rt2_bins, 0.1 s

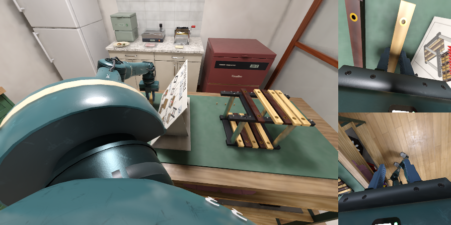R 388 -391 322, 0 1 -100, -73 -68 0, 46. L 347 710 47, 0 0 -100, 80 -60 0, 24. Base. Head 57 43. Camera 74 70 567, 40 62 -68, 84 -54 0

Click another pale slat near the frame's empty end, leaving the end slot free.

0 128 128 128 128 128 128 149 128 128 128 128 128 128 255 128 128 128 128 128
